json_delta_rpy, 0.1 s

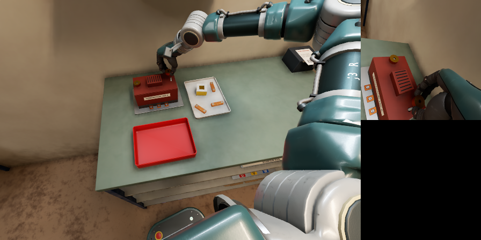R 610 -202 151, 1 -1 -100, 89 46 0, 18, tips 15 31 124, 24 63 125, 6 64 125, -10 43 56, -22 42 51. Base. Head -24 57. Camera 118 -34 605, 49 -22 -84, -41 -91 0

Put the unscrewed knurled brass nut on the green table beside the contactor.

{"arm": {"position": {"x": -3.9, "y": 21.5, "z": 7.1}, "rotation": {"roll": 0.0, "pitch": 0.0, "yaw": -3.6}, "grip": 0.03, "index": {"index_x": -0.7, "index_y": -1.2, "index_z": -0.8}}}
